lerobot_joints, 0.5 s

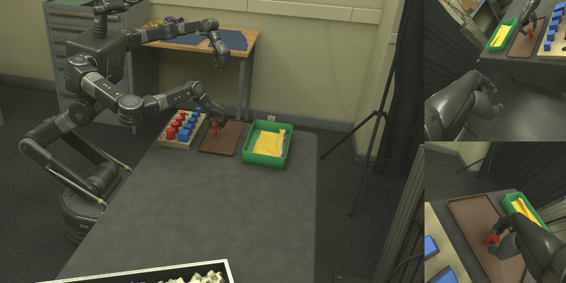R joints 85 28 -77 85 58 -61 31, 624 -56 52, 0 0 -100, 88 48 0, 23, tips 15 28 124, 24 67 125, 6 65 125, -10 40 66, -21 39 60. L joints 90 69 -64 95 95 -71 -12, 544 346 183, 0 0 -100, -81 59 0, 16, tips 15 -25 124, 16 -68 126, 6 -44 74, -10 -40 66, -21 -39 60. Torso joints 176. Base. Camera 964 -1642 932, -19 84 -51, 97 24 4
{"right_j1.pos": 84.6, "right_j2.pos": 27.6, "right_j3.pos": -77.3, "right_j4.pos": 85.0, "right_j5.pos": 57.5, "right_j6.pos": -61.5, "right_j7.pos": 31.1, "right_grip.pos": 24, "right_thumb_x.pos": 15.4, "right_thumb_y.pos": 27.6, "right_thumb_z.pos": 124.2, "right_index_x.pos": 23.5, "right_index_y.pos": 67.0, "right_index_z.pos": 125.1, "right_middle_x.pos": 6.0, "right_middle_y.pos": 64.9, "right_middle_z.pos": 125.2, "right_ring_x.pos": -9.6, "right_ring_y.pos": 40.5, "right_ring_z.pos": 66.3, "right_little_x.pos": -20.9, "right_little_y.pos": 39.2, "right_little_z.pos": 59.8, "left_j1.pos": 89.8, "left_j2.pos": 68.8, "left_j3.pos": -63.7, "left_j4.pos": 94.7, "left_j5.pos": 95.0, "left_j6.pos": -70.5, "left_j7.pos": -11.9, "left_grip.pos": 17, "left_thumb_x.pos": 14.9, "left_thumb_y.pos": -24.8, "left_thumb_z.pos": 124.0, "left_index_x.pos": 15.5, "left_index_y.pos": -68.2, "left_index_z.pos": 125.7, "left_middle_x.pos": 6.4, "left_middle_y.pos": -43.6, "left_middle_z.pos": 74.4, "left_ring_x.pos": -9.9, "left_ring_y.pos": -40.1, "left_ring_z.pos": 66.1, "left_little_x.pos": -21.1, "left_little_y.pos": -39.4, "left_little_z.pos": 59.8, "t1.pos": 176.0, "forward.pos": 0.0, "left.pos": 0.0, "turn_left.pos": 0.0}

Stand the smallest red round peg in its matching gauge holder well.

{"right_j1.pos": 84.6, "right_j2.pos": 27.5, "right_j3.pos": -77.3, "right_j4.pos": 85.0, "right_j5.pos": 57.5, "right_j6.pos": -61.5, "right_j7.pos": 31.1, "right_grip.pos": 17, "right_thumb_x.pos": 15.4, "right_thumb_y.pos": 28.9, "right_thumb_z.pos": 124.3, "right_index_x.pos": 23.5, "right_index_y.pos": 59.1, "right_index_z.pos": 125.1, "right_middle_x.pos": 6.5, "right_middle_y.pos": 61.3, "right_middle_z.pos": 125.6, "right_ring_x.pos": -9.6, "right_ring_y.pos": 40.5, "right_ring_z.pos": 66.4, "right_little_x.pos": -20.7, "right_little_y.pos": 39.3, "right_little_z.pos": 59.9, "left_j1.pos": 89.8, "left_j2.pos": 68.8, "left_j3.pos": -63.7, "left_j4.pos": 94.7, "left_j5.pos": 95.0, "left_j6.pos": -70.5, "left_j7.pos": -11.9, "left_grip.pos": 17, "left_thumb_x.pos": 14.9, "left_thumb_y.pos": -24.9, "left_thumb_z.pos": 124.0, "left_index_x.pos": 14.6, "left_index_y.pos": -68.5, "left_index_z.pos": 124.8, "left_middle_x.pos": 5.7, "left_middle_y.pos": -44.0, "left_middle_z.pos": 74.4, "left_ring_x.pos": -10.0, "left_ring_y.pos": -40.0, "left_ring_z.pos": 66.0, "left_little_x.pos": -21.7, "left_little_y.pos": -39.4, "left_little_z.pos": 59.2, "t1.pos": 176.0, "forward.pos": 0.0, "left.pos": 0.0, "turn_left.pos": 0.0}
